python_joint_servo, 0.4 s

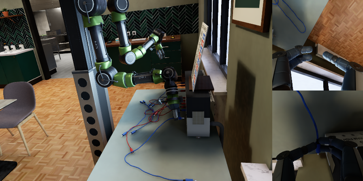R joints 3 -4 100 -35 -86 -94, 469 -293 140, 11 8 -99, -6 100 8, 4, tips 0 -10 126, 12 10 129, -12 12 130. L joints 46 -3 121 -34 -95 -115, 316 540 273, 15 5 -99, -46 89 -2, 24, tips 0 21 130, 12 -20 130, -12 -20 130. Torso joints 784. Base. Camera 510 -1214 679, -24 90 -36, 97 21 -11
right.servo_j([0.058, -0.063, 1.738, -0.604, -1.497, -1.649])
right.gripper.move(0.004)
right.move_thumb(0.000, -0.010, 0.126)
right.move_index(0.012, 0.010, 0.129)
right.move_middle(-0.012, 0.012, 0.130)
left.servo_j([0.804, -0.054, 2.110, -0.593, -1.654, -2.009])
left.gripper.move(0.024)
left.move_thumb(0.000, 0.021, 0.130)
left.move_index(0.012, -0.020, 0.130)
left.move_middle(-0.012, -0.020, 0.130)
torso.move(0.784)
base.move(0.000, 0.000, 0.000)

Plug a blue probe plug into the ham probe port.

right.servo_j([-0.311, -0.083, 1.663, -0.611, -1.621, -1.306])
right.gripper.move(0.000)
right.move_thumb(0.000, -0.001, 0.120)
right.move_index(0.012, 0.002, 0.125)
right.move_middle(-0.012, 0.001, 0.125)
left.servo_j([0.804, -0.053, 2.109, -0.593, -1.654, -2.009])
left.move_index(0.012, -0.019, 0.130)
